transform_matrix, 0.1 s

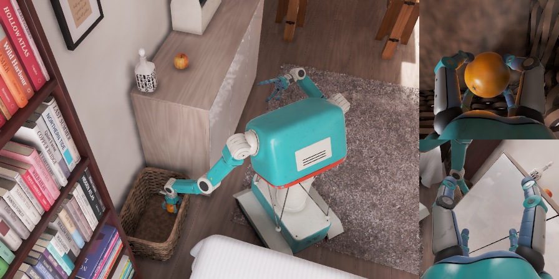R 433 -77 667, -15 99 -7, 99 15 1, 126, tips 0 -73 123, 72 0 123, 0 72 123, -72 0 123. L 366 571 66, 3 7 -100, 100 -5 3, 68, tips 0 39 123, 41 0 123, 0 -43 123, -40 0 123. Camera -793 877 2072, 58 -28 -76, -45 -89 -1
right matrix: -0.021 0.989 -0.146 0.433 0.070 0.147 0.987 -0.077 0.997 0.010 -0.072 0.667; gripper: 0.126; thumb: 0.000 -0.073 0.123; index: 0.072 0.000 0.123; middle: 0.000 0.072 0.123; ring: -0.072 0.000 0.123
left matrix: 0.051 0.998 0.031 0.366 0.996 -0.053 0.072 0.571 0.074 0.028 -0.997 0.066; gripper: 0.068; thumb: 0.000 0.039 0.123; index: 0.041 0.000 0.123; middle: 0.000 -0.043 0.123; ring: -0.040 0.000 0.123

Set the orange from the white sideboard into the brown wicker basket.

right matrix: -0.020 0.989 -0.146 0.433 0.070 0.147 0.987 -0.077 0.997 0.010 -0.072 0.667
left matrix: 0.051 0.998 0.031 0.366 0.996 -0.053 0.073 0.571 0.074 0.027 -0.997 0.066; gripper: 0.053; thumb: 0.000 0.024 0.119; index: 0.020 0.000 0.118; middle: 0.000 -0.022 0.119; ring: -0.019 0.000 0.117
